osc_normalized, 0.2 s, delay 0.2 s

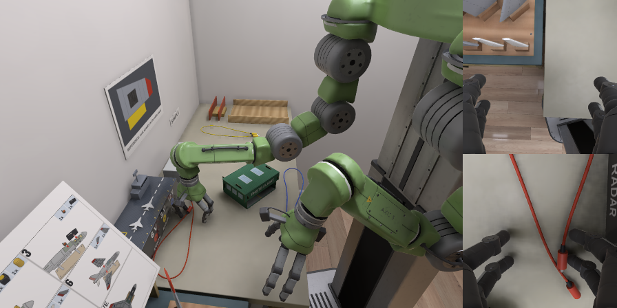R 531 -186 19, 0 0 -100, 90 -45 0, 71, tips 18 -44 146, 18 43 146, -18 44 146, -18 -43 146. L 347 152 187, 34 -6 -94, -29 -96 -5, 126, tips 18 74 147, 18 -74 147, -18 -74 147, -18 74 147. Base. Camera 489 499 732, -12 -82 -57, -99 16 -3

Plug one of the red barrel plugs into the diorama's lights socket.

[0.003, -0.003, 0.001, 0.000, 0.000, 0.000, -0.12, 0.000, 0.000, 0.000, 0.000, 0.000, 0.000, 0.000, 0.000, 0.000, 0.000, 0.000, 0.000, -0.002, 0.000, 0.001, 0.000, 0.000, 0.000, -1.00, 0.000, 0.000, 0.000, 0.000, 0.000, 0.000, 0.000, 0.000, 0.000, 0.000, 0.000, 0.000, 0.000, 0.000, 0.000]
